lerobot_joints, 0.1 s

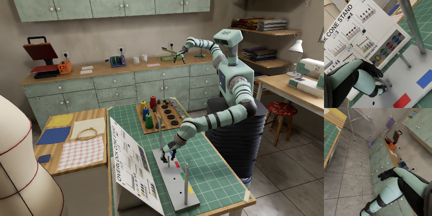R joints 135 116 -103 128 -129 103 -150, 400 -398 1142, 0 -1 -100, 91 -42 0, 81, tips 13 -10 103, 18 89 104, 3 90 105. L joints 31 94 -35 76 102 -49 28, 503 622 933, 0 0 -100, -95 -32 0, 20, tips 12 -23 104, 20 -55 105, 5 -55 105. Torso joints 229. Base. Camera 488 1316 1607, 5 -88 -48, -100 -3 -4
{"right_j1.pos": 135.3, "right_j2.pos": 115.8, "right_j3.pos": -102.6, "right_j4.pos": 128.3, "right_j5.pos": -129.4, "right_j6.pos": 102.6, "right_j7.pos": -150.1, "right_grip.pos": 100, "right_thumb_x.pos": 12.6, "right_thumb_y.pos": -10.3, "right_thumb_z.pos": 103.3, "right_index_x.pos": 17.8, "right_index_y.pos": 89.0, "right_index_z.pos": 104.3, "right_middle_x.pos": 3.4, "right_middle_y.pos": 89.6, "right_middle_z.pos": 105.3, "left_j1.pos": 31.4, "left_j2.pos": 94.2, "left_j3.pos": -35.1, "left_j4.pos": 75.5, "left_j5.pos": 102.0, "left_j6.pos": -49.2, "left_j7.pos": 27.9, "left_grip.pos": 24, "left_thumb_x.pos": 12.1, "left_thumb_y.pos": -22.7, "left_thumb_z.pos": 104.4, "left_index_x.pos": 20.4, "left_index_y.pos": -55.1, "left_index_z.pos": 105.5, "left_middle_x.pos": 4.8, "left_middle_y.pos": -54.6, "left_middle_z.pos": 104.9, "t1.pos": 229.2, "forward.pos": 0.0, "left.pos": 0.0, "turn_left.pos": 0.0}

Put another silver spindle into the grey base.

{"right_j1.pos": 135.3, "right_j2.pos": 115.8, "right_j3.pos": -102.6, "right_j4.pos": 128.3, "right_j5.pos": -129.3, "right_j6.pos": 102.6, "right_j7.pos": -150.1, "right_grip.pos": 100, "right_thumb_x.pos": 12.6, "right_thumb_y.pos": -10.3, "right_thumb_z.pos": 103.3, "right_index_x.pos": 17.8, "right_index_y.pos": 89.0, "right_index_z.pos": 104.3, "right_middle_x.pos": 3.4, "right_middle_y.pos": 89.6, "right_middle_z.pos": 105.3, "left_j1.pos": 31.4, "left_j2.pos": 94.2, "left_j3.pos": -35.1, "left_j4.pos": 75.6, "left_j5.pos": 102.0, "left_j6.pos": -49.2, "left_j7.pos": 27.9, "left_grip.pos": 30, "left_thumb_x.pos": 12.2, "left_thumb_y.pos": -21.2, "left_thumb_z.pos": 104.4, "left_index_x.pos": 20.4, "left_index_y.pos": -56.4, "left_index_z.pos": 105.5, "left_middle_x.pos": 4.8, "left_middle_y.pos": -57.4, "left_middle_z.pos": 104.9, "t1.pos": 229.2, "forward.pos": -0.1, "left.pos": -0.1, "turn_left.pos": 0.0}
